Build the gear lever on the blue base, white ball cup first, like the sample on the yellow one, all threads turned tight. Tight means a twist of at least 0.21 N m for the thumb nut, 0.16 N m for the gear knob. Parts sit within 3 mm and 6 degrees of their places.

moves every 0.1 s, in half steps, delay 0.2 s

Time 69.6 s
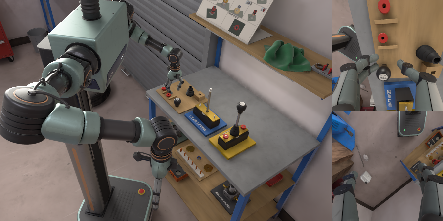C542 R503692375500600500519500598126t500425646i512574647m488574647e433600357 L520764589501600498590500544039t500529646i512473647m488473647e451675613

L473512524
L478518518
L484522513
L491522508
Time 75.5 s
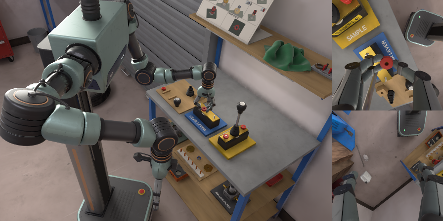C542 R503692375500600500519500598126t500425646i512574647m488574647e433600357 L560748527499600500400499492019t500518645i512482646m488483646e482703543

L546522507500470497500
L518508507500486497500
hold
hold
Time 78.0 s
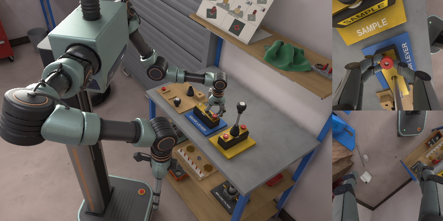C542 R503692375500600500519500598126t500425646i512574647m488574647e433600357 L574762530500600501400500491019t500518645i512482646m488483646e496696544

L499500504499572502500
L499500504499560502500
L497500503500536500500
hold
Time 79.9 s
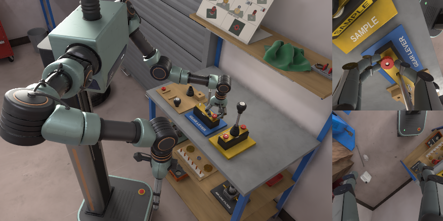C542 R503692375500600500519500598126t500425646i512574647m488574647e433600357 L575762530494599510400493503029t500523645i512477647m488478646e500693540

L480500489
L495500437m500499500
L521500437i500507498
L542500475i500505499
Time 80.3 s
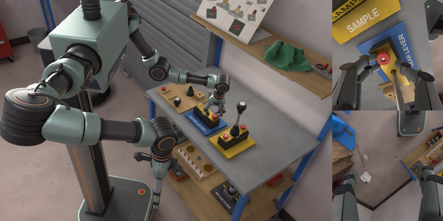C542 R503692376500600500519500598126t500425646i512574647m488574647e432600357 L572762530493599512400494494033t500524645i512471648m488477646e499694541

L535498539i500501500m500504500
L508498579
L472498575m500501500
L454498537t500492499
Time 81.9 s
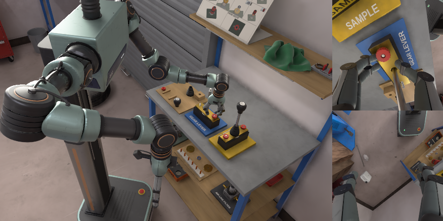C542 R503691377500600499519501598126t500425646i512574647m488574647e433600357 L572762532493599511400494494034t500524645i512470648m488476647e498694542

L533496542m500503499
L504496583
L468498580i500499500m500501500
L455498536t500492499i500499500
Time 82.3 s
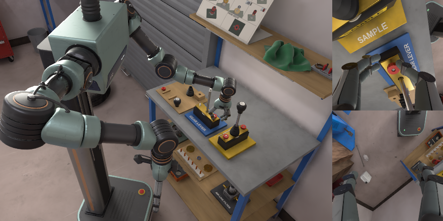C542 R503693374500600500520500598126t500425646i512574647m488574647e433600357 L578762527491599511400492495037t500530646i512477646m488476647e507688537

L462502464
L493498414t500499500
L524500424i500505499
L543500473i500506499
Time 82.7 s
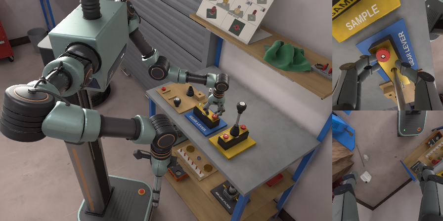C542 R503691377500600499519501598126t500425646i512574647m488574647e433600357 L572762534493599512400494494033t500525645i512472647m488477647e498694542

L534496541i500502500
L504496583
L469498578
L454498537t500492499
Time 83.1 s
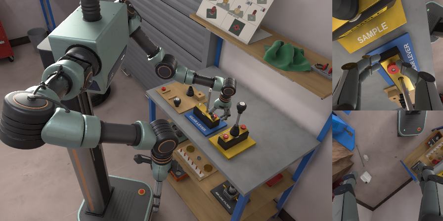C542 R503693374500600500520500598126t500425646i512574647m488574647e433600357 L578762527491599511400492495036t500530646i512477646m488476647e507688537

L461500463
L493498414t500499500
L524500424
L543500473i500506499
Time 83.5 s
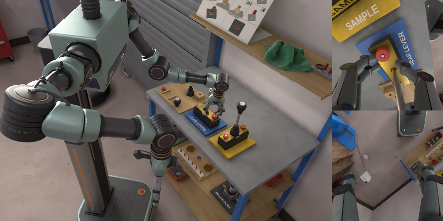C542 R503691377500600499519501598126t500425646i512574647m488574647e433600357 L572762534493599512400494494034t500524646i512471647m488476647e498694542

L534498541i500502500
L504496581
L469498578
L454498537t500492499
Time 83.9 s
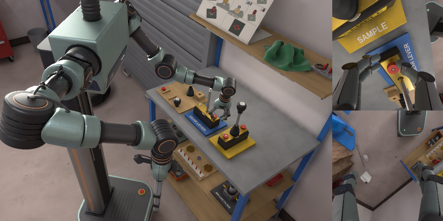C542 R503693374500600500520500598126t500425646i512574647m488574647e433600357 L578762527491599511400492494036t500530647i512477647m488476647e507688537

L462502464t500497499
L493498414
L525500422
L543500473i500505498
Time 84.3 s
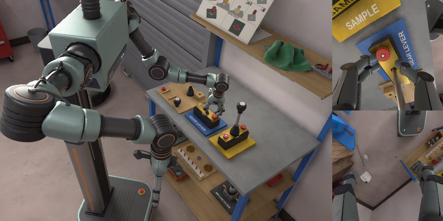C542 R503691377500600499519501598126t500425646i512574647m488574647e433600357 L572762532493599511400494494034t500524646i512470648m488476647e498694542

L532496539i500502499
L504496583
L469498578
L455498539t500492499
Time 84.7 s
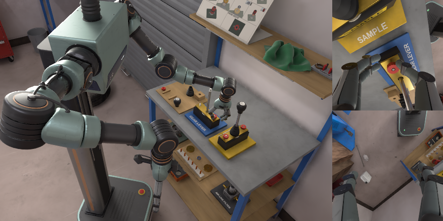C542 R503693374500600500520500598126t500425646i512574647m488574647e433600357 L578762527491599511400492495036t500529646i512477646m488476647e507688537

L464502462t500497500
L493498414
L523498421
L543500473t500501500
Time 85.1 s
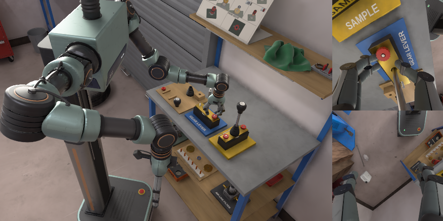C542 R503691377500600499519501598126t500425646i512574647m488574647e433600357 L572762532493599511400494494034t500524645i512470647m488476647e499694542

L531498541
L507496580
L483498556
L478498505t500492499
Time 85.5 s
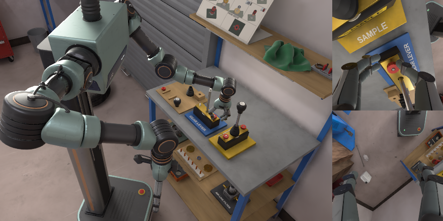C542 R503693374500600500519500598126t500425646i512574647m488574647e433600357 L578762526492599511400493495033t500527646i512476646m488476647e507688537

L479500475t500494499
Lt500498500
hold
Lt500501500
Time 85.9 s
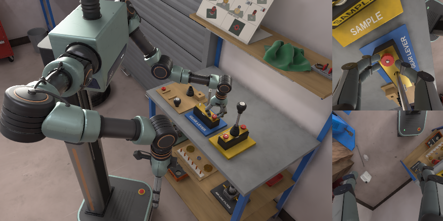C542 R503692376500600500519500598126t500425646i512574647m488574647e433600357 L575762531492599511400493495030t500524646i512477646m488476647e502692540

hold
hold
L496498507
L495498506
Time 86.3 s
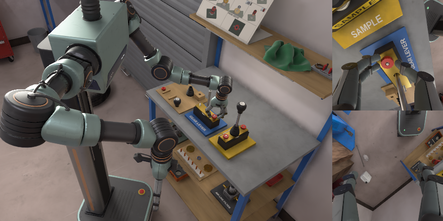C542 R503692375500600500519500598126t500425646i512574647m488574647e433600357 L575762529492599512400493495031t500524646i512477646m488476647e502692539

L497498503
hold
hold
hold
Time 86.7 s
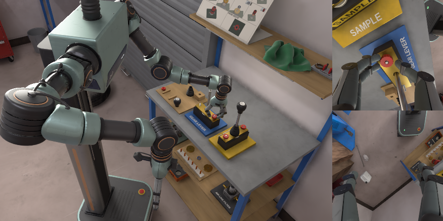C542 R503692375500600500519500598126t500425646i512574647m488574647e433600357 L574762530492599512400493495031t500525646i512477646m488476647e501692540

L484498526
L474498538
L478500492
L495502437
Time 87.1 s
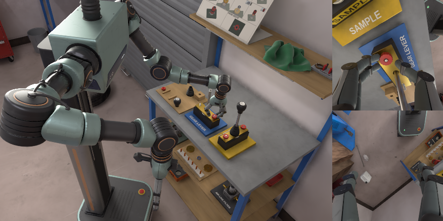C542 R503692375500600500519500598126t500425646i512574647m488574647e433600357 L573762533493599512400493495032t500525646i512474647m488476647e500693541

L522500435i500508499
L542500477
L534498538i500502500m500504499
L505498579i500499500
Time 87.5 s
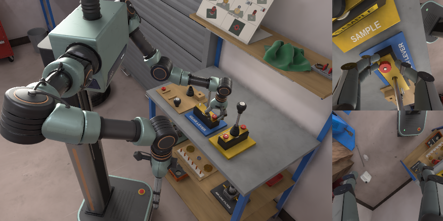C542 R503692376500600500519500598126t500425646i512574647m488574647e433600357 L575762525492599512400493495032t500525646i512476646m488475647e501692537

L472498575i500499500
L453498532t500493498
L461500463t500497499
L492498416t500499500
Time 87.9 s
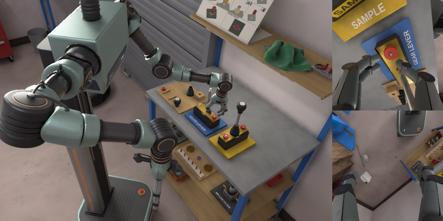C542 R503692375500600500519500598126t500425646i512574647m488574647e432600357 L574762536492599512400493494032t500526646i512477646m488477647e503692543

L525498422
L543500473i500508499m500501500
L531498538i500503500
L506498578i500501500
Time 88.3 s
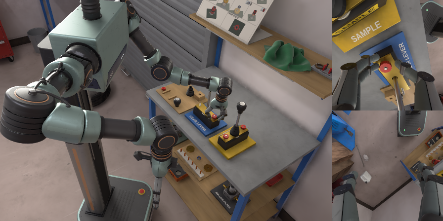C542 R503692376500600500519500598126t500425646i512574647m488574647e433600357 L574762526493599511400493494033t500524645i512474647m488474647e502691537

L484498557
L478496511500498497500t500493499
L478502479492480494500
L489504485489460488500
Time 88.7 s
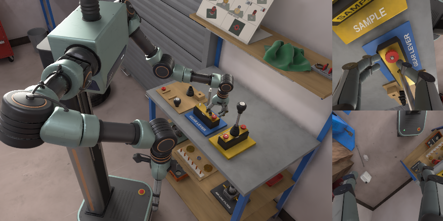C542 R503692374500600500520500598126t500425646i512574647m488574647e432600357 L577762533492599512400493494034t500527646i512477647m488476647e504691542

L495502493487452487500
L496500499488458490500i500499500
L496500505492474494500
L498500506t500501500
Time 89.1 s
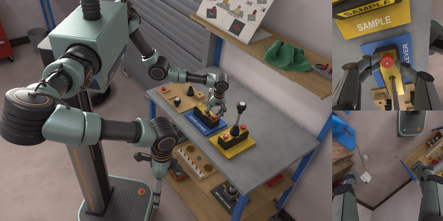C542 R503692375500600500519500598126t500425646i512574647m488574647e433600357 L574763530498600503405499468030t500524646i512477646m488476647e498695543

hold
hold
hold
hold
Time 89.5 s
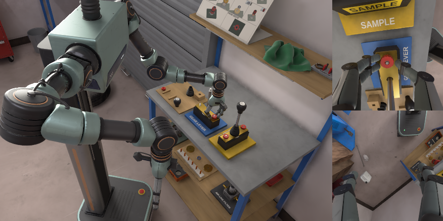C542 R503692375500600500519500598126t500425646i512574647m488574647e433600357 L574763530500600500408500461031t500525646i512476646m488476647e496696545

L498498499
L498498496
hold
hold
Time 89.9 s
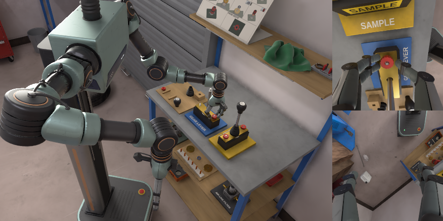C542 R503692375500600500519500598126t500425646i512574647m488574647e433600357 L574763530500600500408500461032t500525646i512476646m488477647e496696544

Lt500498500i500501500m500501500
Lt500494500i500505500m500505500
hold
Lt500494500i500505500m500505500
Lt500494500i500505500m500506500
Lt500498499i500501499m500502499
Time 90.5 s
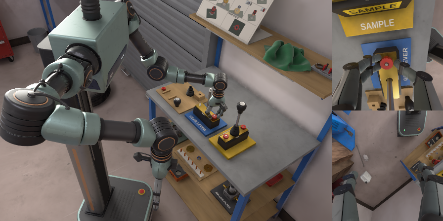C542 R503692375500600500519500598126t500425646i512574647m488574647e433600357 L574763529500600500408500461024t500521646i512479647m488480647e496696544

L499500502t500488495i500509497m500510497
Lt500478489i500516493m500517492
Lt500473486i500521492m500522491
L499498502498518499500m500521491
L497498503498546499500t500474487
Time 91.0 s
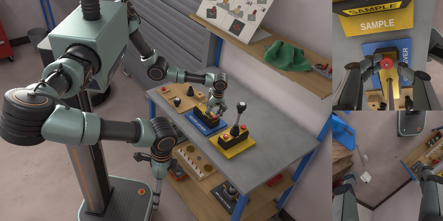C542 R503692375500600500519500598126t500425646i512574647m488574647e433600357 L574763529500600500408500461019t500518645i512482646m488482647e496696544

L497498503500566500500i500520492
L497498503500570500500
L499498502500572500500
L500498503500574500500
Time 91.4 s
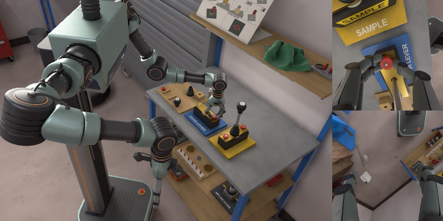C542 R503692375500600500519500598126t500425646i512574647m488574647e433600357 L574763530500600500401500488018t500517645i512481646m488483646e496696544

L499498502500556500500
L497498497499528502500i500523491m500515494
hold
hold
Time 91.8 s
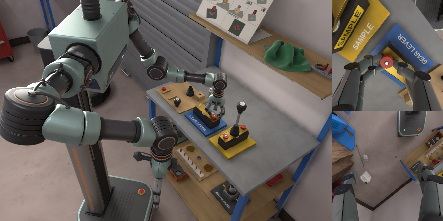C542 R503692376500600500519500598126t500425646i512574647m488574647e433600357 L574763531500600500406500534017t500517645i512480646m488487645e496696545

L497496495500502500500t500481492i500518494m500509496
Lt500494498i500505499m500503499
L497494495t500501500i500499500m500499500
L495490493t500502500i500498500m500498500
L491472492t500503500i500497500m500497500
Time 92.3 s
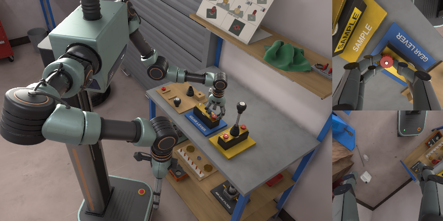C542 R503692375500600500519500598126t500425646i512574647m488574647e433600357 L575763531500600500407500537019t500518645i512479647m488486646e496696545

L480454489t500504500i500497500m500495500
L455452486498494499500t500507500i500494500m500491499
L429462483500486500500t500507500i500497500m500491500
L406466482500476500500
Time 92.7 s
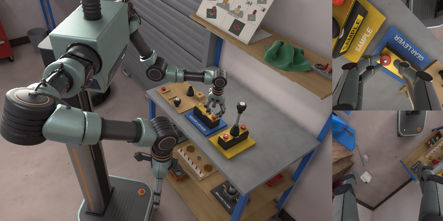C542 R503692375500600500519500598126t500425646i512574647m488574647e432600357 L573758530500600500407500538025t500521645i512476647m488482646e495697544

L395466489500470500500
L392468512499464502500
L398472543500462503500
L415484578500460503500
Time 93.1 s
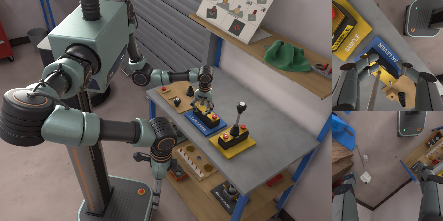C542 R503692375500600500519500598126t500425646i512574647m488574647e433600357 L552750526501600500402501520038t500528645i512473647m488474646e477704542

L436494600499458502500
L456500614500458500500
L476506615500460500500
L508516613499460502500
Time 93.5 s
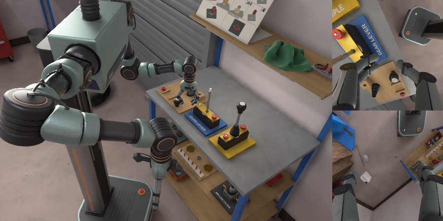C542 R503692375500600500519500598126t500425646i512574647m488574647e433600357 L536747542500600500401500490038t500528645i512473647m488474646e461706559

L540524600499462502500
L568528584500464500500
L579530567500470500500
L572526551500478500500
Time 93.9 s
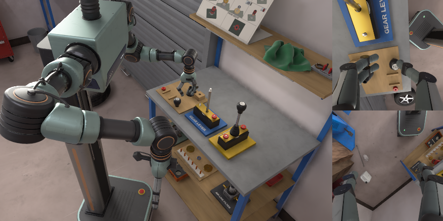C542 R503692376500600500519500598126t500425646i512574647m488574647e433600357 L538750563500600499406500466038t500528645i512473647m488474646e462698587

L550520536501486498500
L525510520501492498500
L505502507
hold
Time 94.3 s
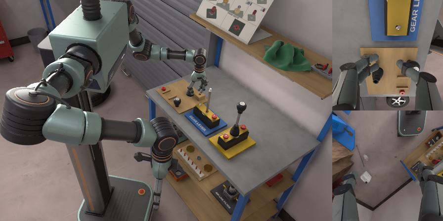C542 R503692375500600500519500598126t500425646i512574647m488574647e433600357 L554756575499600500414499449038t500528645i512473647m488474646e474695587

hold
B499501501
B492506509
B480514523
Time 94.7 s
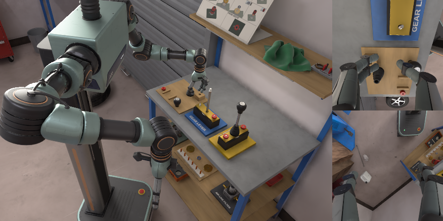C542 R503692375500600500519500598126t500425646i512574647m488574647e433600357 L554756575500600500414500448038t500528645i512473647m488474646e475695587

B467522536
B459527544
B459527544
B467522536
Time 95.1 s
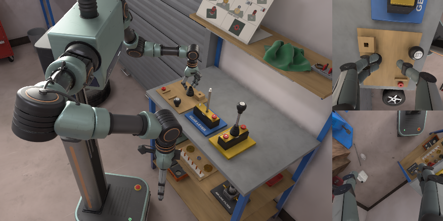C542 R505693388499600501512500599126t500425646i512574647m488574647e434601364 L540756591499600500418500442038t500528645i512473647m488474646e463695596

B480514523
hold
hold
hold
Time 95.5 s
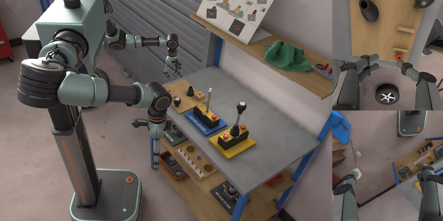C542 R499690410501600499503501600126t500425646i512574647m488574647e436600378 L517756615501600499424500435038t500528645i512473647m488474646e440695611

hold
hold
hold
hold
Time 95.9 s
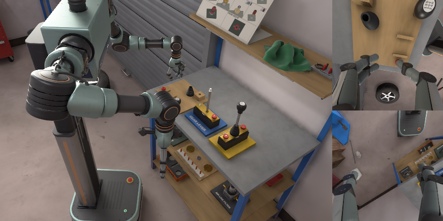C542 R505693405499600500503500600126t500425646i512574647m488574647e437600377 L522756610499600500424500435038t500528645i512473647m488474646e441695611

hold
hold
hold
L481516498
